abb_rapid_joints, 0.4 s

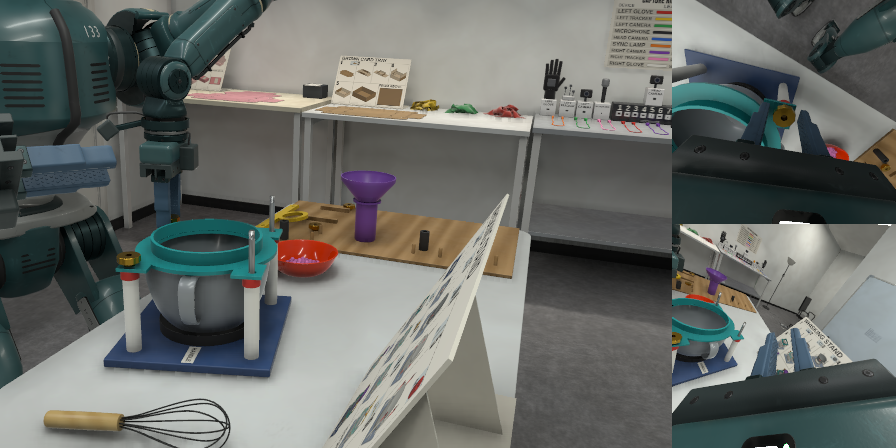R joints 69 57 -68 75 -13 61 -134, 568 -218 307, 24 97 -1, 69 -16 71, 20. L joints 124 15 -125 124 -70 54 126, 317 51 151, -1 0 -100, -58 81 1, 40. Torso joints 345. Base. Camera 1096 -540 439, -58 76 -29, 79 62 4
T_ROB_R: MoveAbsJ [68.9,57.3,-68.5,74.7,-12.6,60.8,-134.1], vmax, fine, tool0;
T_ROB_R: g_MoveTo 19.7;
T_ROB_L: MoveAbsJ [124.5,15.5,-125.1,123.5,-70.1,53.8,126.3], vmax, fine, tool0;
T_ROB_L: g_MoveTo 39.7;
Set_torso [345.4];
Set_base [0.0,0.0,0.0];

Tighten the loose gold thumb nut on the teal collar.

T_ROB_L: MoveAbsJ [126.3,14.3,-126.8,123.6,-68.4,51.7,143.6], vmax, fine, tool0;
